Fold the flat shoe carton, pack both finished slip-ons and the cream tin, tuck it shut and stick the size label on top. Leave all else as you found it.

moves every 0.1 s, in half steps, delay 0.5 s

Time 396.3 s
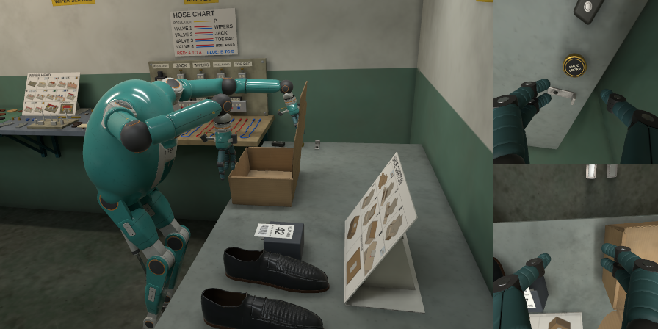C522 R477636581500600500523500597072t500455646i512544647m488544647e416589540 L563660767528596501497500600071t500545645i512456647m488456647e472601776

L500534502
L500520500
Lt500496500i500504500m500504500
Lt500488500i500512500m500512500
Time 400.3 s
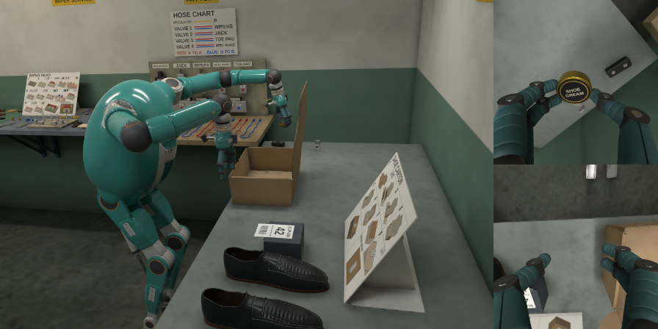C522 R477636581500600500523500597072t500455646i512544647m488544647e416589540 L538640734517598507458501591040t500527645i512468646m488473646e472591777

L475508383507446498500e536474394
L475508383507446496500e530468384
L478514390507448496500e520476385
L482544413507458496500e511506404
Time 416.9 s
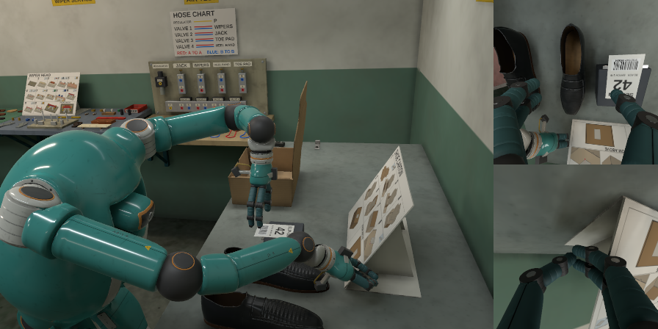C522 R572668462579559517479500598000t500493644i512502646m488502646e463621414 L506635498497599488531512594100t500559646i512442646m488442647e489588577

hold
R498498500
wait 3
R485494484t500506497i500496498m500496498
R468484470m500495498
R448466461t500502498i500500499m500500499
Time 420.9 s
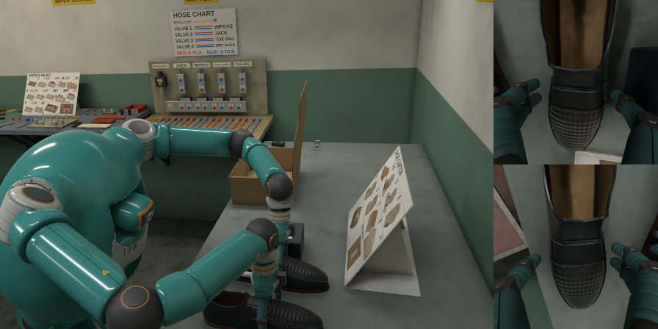C522 R506673441503599511526488596100t500441646i512558647m488558647e451616382 L517673487497599489531511594100t500559646i512442646m488442647e492607564

Rt500502500i500494500m500492500 Lt500499500i500502500m500503500
Rt500513499i500486499m500484499 Lt500485500i500507499m500509499
Rt500523498i500480499m500480499 Lt500475499i500514498m500517498
L501500502t500476498i500518497m500518498
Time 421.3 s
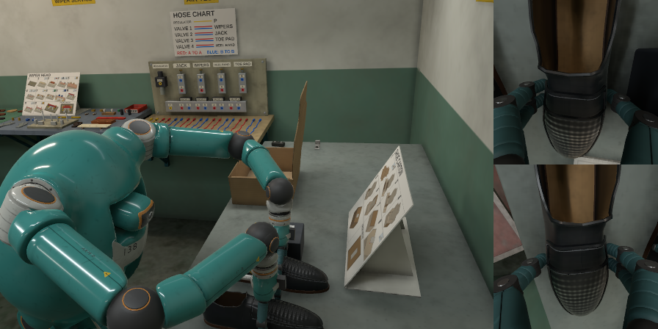C522 R506674441503599511527488596080t500451646i512547647m488550647e450617383 L516675488496599489530512595079t500551646i512456646m488454647e492609564

Rt500525496i500478497m500477497 Lt500472497i500523497m500523497
hold
R500498498 L502498500
Rt500525497 Li500522496
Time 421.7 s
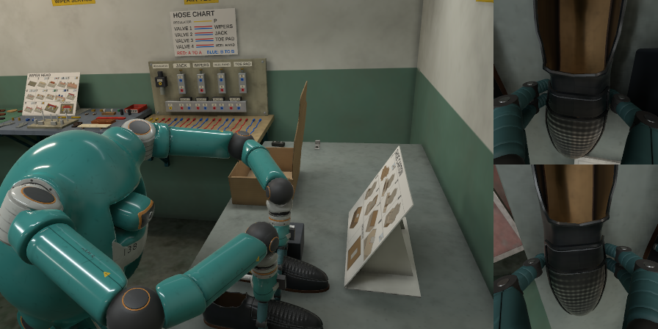C522 R506674441503599511527488596077t500451646i512544647m488547647e450617383 L516675488496599489530512595076t500551646i512459646m488456647e492609564

R500496500 L501496502
R500478502 L501478502
R500454502 L501456502
R501438502 L502436500
R500428502e510460494 L498430500
R500412500e512450495 L500414500
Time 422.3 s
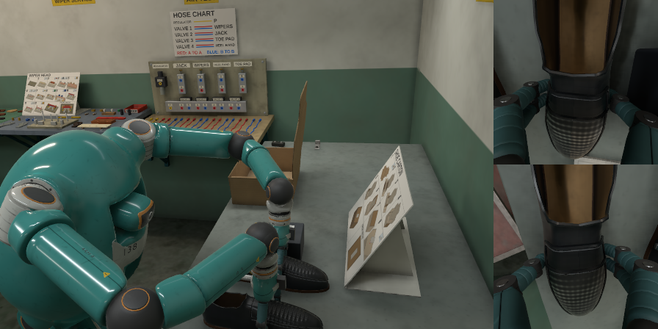C522 R506674441503599512527488596076t500451645i512543647m488546646e450617382 L516675488496599489530512595075t500550646i512460647m488457647e492609564

R497398497e509448496 L500400502
R484392490500498500500e499446487 L493392511
R465400475 L481398526
R439430454500498500500 L463424557502496500500
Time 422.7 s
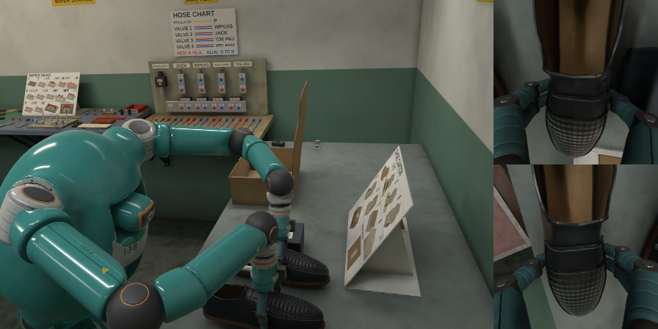C522 R506664441504599511527488596076t500451645i512543647m488546646e452611382 L516665488496599488530512595075t500550646i512460647m488457647e493603565

R416464438500496502500 L447458584502494500500e465468586
R402486431500496502500 L438482596500494500500e451474599
R402494431 L435490597500494500500e441476599
R407498434501496502500 L438496592502494500500e437478592
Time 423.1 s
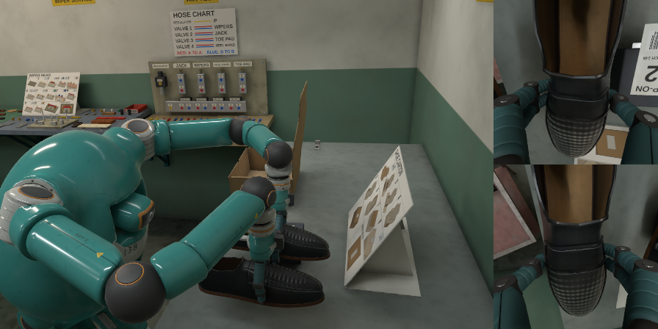C522 R505645440504599512526488596076t500451645i512543647m488546646e453602380 L516647489496599488530513595075t500550646i512460647m488457647e493595567

R418498441 L446496579502494500500e438476576
R437498454500498502500 L459498560
R458498469 L474498541500498502500
R481498485 L489498520
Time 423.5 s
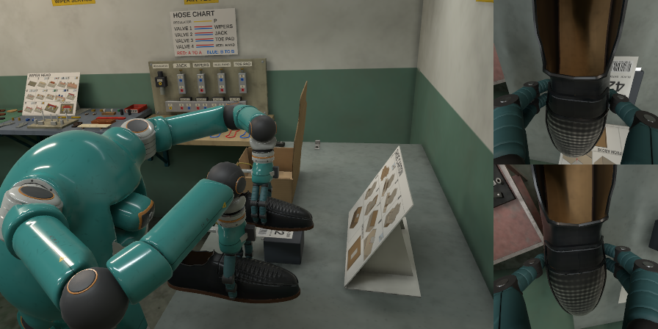C522 R488635428504599512524488596076t500451645i512543647m488546646e440596366 L506635505497599488526512596075t500550646i512460647m488457647e486587583

hold
L500498500
hold
hold
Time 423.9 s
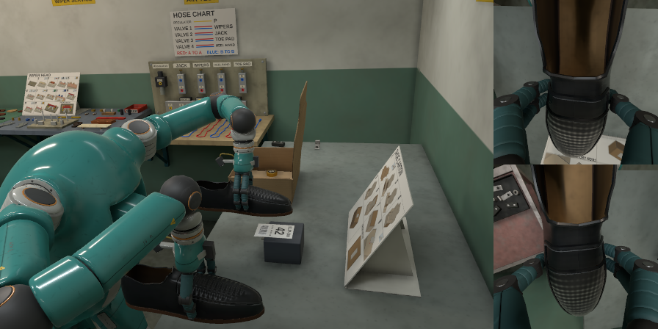C522 R470634415503599512522488597076t500451645i512543647m488546646e420592354 L494635522498599488522512597075t500550646i512460647m488457647e473583601

hold
hold
L500498502
hold
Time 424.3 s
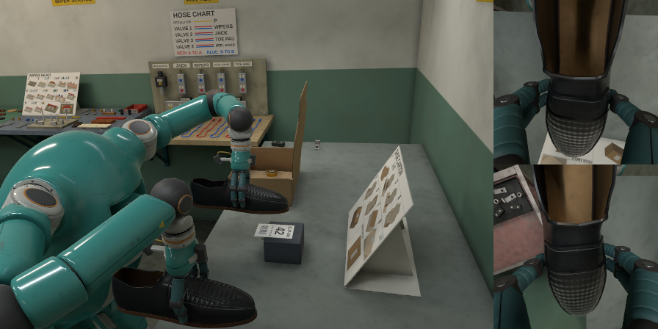C522 R468634413503599512522488597076t500451645i512543647m488546646e416591353 L492635525497599488522513597075t500550646i512460647m488457647e470582603

hold
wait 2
B499502500
B499504500
B498506500
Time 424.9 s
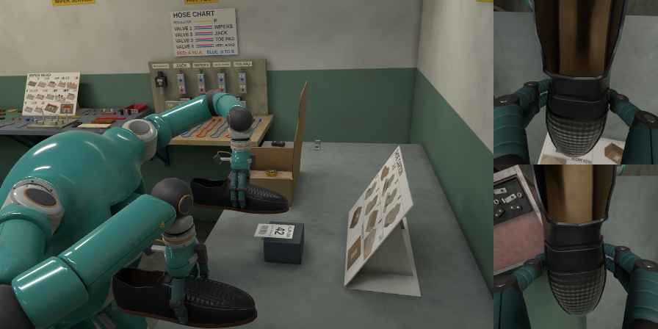C522 R468634413503599512522488597076t500451645i512543647m488546646e416591353 L492635525497599488522512597075t500550646i512460647m488457647e470582603

B498508500
B497510500
B497512500
B497514500
B496516500
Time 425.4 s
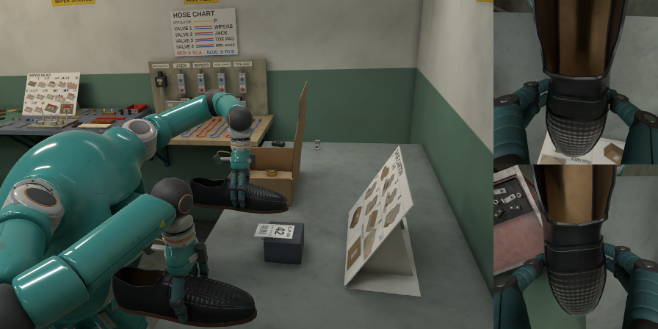C522 R468634414503599512522488597076t500451645i512543647m488546646e416591354 L492635526497599488522512597075t500550646i512460647m488457647e470582604

L500498500 B495518500
B495520500
B494521500
B494523500
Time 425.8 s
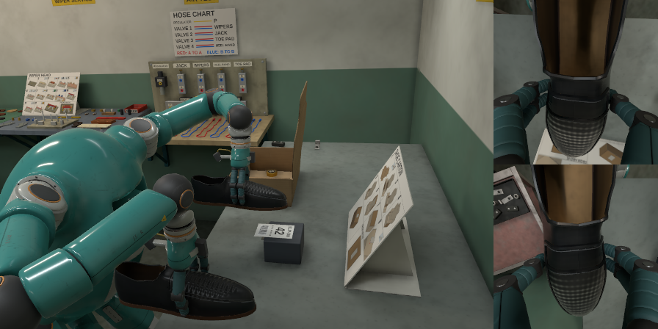C522 R468634420503599512522488597076t500451645i512543647m488546646e416591360 L492635532497599488522512597075t500550646i512460647m488457647e470582610

B494525500
B493526500
B493527500
B493529500
